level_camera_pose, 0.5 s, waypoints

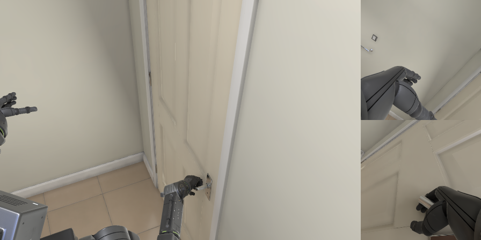R 70 1332 891, 41 91 7, 22 -18 96, 24, tips 12 20 104, 17 55 105, 4 59 105, -10 59 102, -23 59 91. L -442 685 746, 60 24 77, 80 -4 -60, 81, tips 13 10 103, 18 -89 104, 3 -89 105, -11 -90 102, -24 -88 86. Camera 2260, 1 71 70, 100 -1 0
R517833473541591507522482596024t500500500i500500500m500500500r500500500l500500500 L390671437560524577580496440081t500500500i500500500m500500500r500500500l500500500

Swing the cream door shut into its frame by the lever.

R514824480523585547528448581031t500496500i501507500m500504500r500504500l497509500
